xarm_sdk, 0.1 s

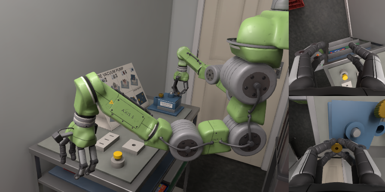R 476 -512 120, 0 0 -100, 100 4 0, 0, tips 19 -8 145, 18 8 145, -18 6 145, -18 -7 145. L 494 423 176, 18 10 -98, 95 -28 14, 59, tips 18 38 147, 18 -38 147, -18 -38 147, -18 38 147. Base. Camera 61 879 644, 40 -84 -36, -89 -45 5
right.set_servo_cartesian([476.2, -512.3, 119.6, 179.9, 0.0, 92.2])
right.set_gripper_position(1)
right.move_thumb(19.1, -7.9, 144.7)
right.move_index(18.4, 8.3, 145.4)
right.move_middle(-18.4, 6.4, 144.6)
right.move_ring(-18.4, -7.4, 145.1)
left.set_servo_cartesian([493.9, 422.5, 175.5, 171.7, -8.4, 74.7])
left.set_gripper_position(400)
left.move_thumb(18.4, 37.8, 146.8)
left.move_index(18.4, -37.5, 146.8)
left.move_middle(-18.4, -37.6, 146.8)
left.move_ring(-18.4, 37.6, 146.5)
base.move(0.0, 0.0, 0.0)

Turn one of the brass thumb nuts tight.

right.set_servo_cartesian([475.1, -510.9, 120.5, 180.0, 0.0, 63.2])
right.set_gripper_position(0)
right.move_thumb(18.2, -0.7, 141.2)
right.move_index(18.4, -4.4, 139.5)
right.move_middle(-18.4, -4.9, 139.7)
right.move_ring(-18.4, 6.0, 138.4)
left.set_servo_cartesian([493.6, 423.1, 176.4, 171.6, -8.3, 74.7])
left.set_gripper_position(403)
left.move_thumb(18.4, 37.6, 146.8)
left.move_index(18.4, -37.9, 146.9)
left.move_middle(-18.4, -37.9, 146.9)
left.move_ring(-18.4, 38.0, 146.6)
